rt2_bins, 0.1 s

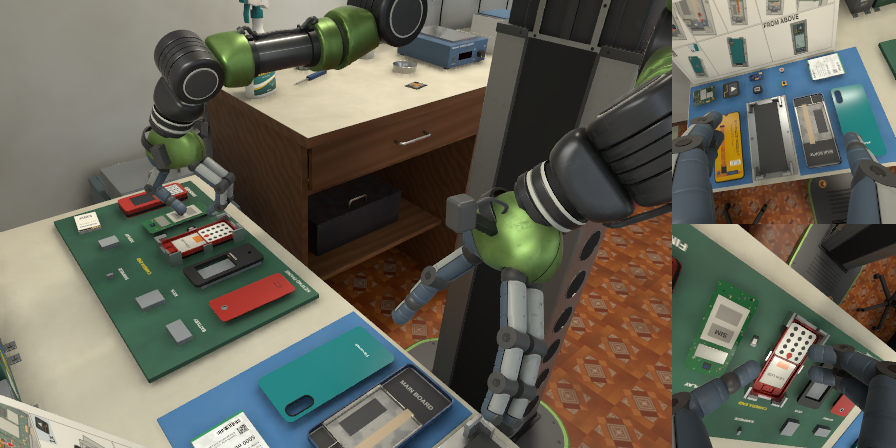R 457 -258 55, -14 19 -97, -58 78 23, 45, tips 0 -32 130, 12 30 131, -12 31 131. L 449 232 153, 57 2 -82, -25 -95 -19, 126, tips 0 75 145, 12 -74 147, -12 -74 147. Base. Camera 729 405 491, -54 -64 -55, -78 63 3

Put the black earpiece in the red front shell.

0 126 126 128 132 130 141 164 128 128 128 128 128 128 128 128 128 128 128 128 128 128 128 0 128 128 128 128 128 128 128 128 128 128 128 128
